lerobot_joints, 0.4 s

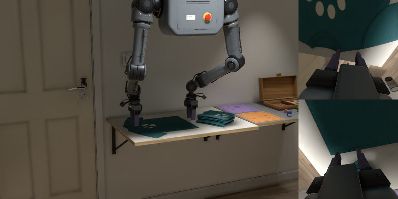R joints 0 19 -29 75 -35 -61 -27, 333 -194 57, 0 0 -100, 100 -3 0, 50. L joints -8 10 -15 79 -18 -67 -55, 328 202 60, 0 0 -100, -100 -4 0, 49. Torso joints 786. Base. Camera -1898 975 726, 91 -36 -21, -37 -93 -1
{"right_j1.pos": 0.2, "right_j2.pos": 18.7, "right_j3.pos": -28.8, "right_j4.pos": 74.7, "right_j5.pos": -35.5, "right_j6.pos": -61.0, "right_j7.pos": -26.5, "right_grip.pos": 53, "left_j1.pos": -8.2, "left_j2.pos": 9.6, "left_j3.pos": -14.9, "left_j4.pos": 78.7, "left_j5.pos": -18.0, "left_j6.pos": -67.4, "left_j7.pos": -54.7, "left_grip.pos": 52, "t1.pos": 786.0, "forward.pos": 0.0, "left.pos": 0.0, "turn_left.pos": 0.0}

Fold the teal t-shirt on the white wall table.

{"right_j1.pos": 1.6, "right_j2.pos": 19.2, "right_j3.pos": -32.0, "right_j4.pos": 70.3, "right_j5.pos": -32.6, "right_j6.pos": -56.9, "right_j7.pos": -29.2, "right_grip.pos": 50, "left_j1.pos": -6.4, "left_j2.pos": 10.1, "left_j3.pos": -17.6, "left_j4.pos": 73.3, "left_j5.pos": -16.7, "left_j6.pos": -63.0, "left_j7.pos": -55.6, "left_grip.pos": 52, "t1.pos": 786.0, "forward.pos": 0.0, "left.pos": 0.1, "turn_left.pos": 0.0}
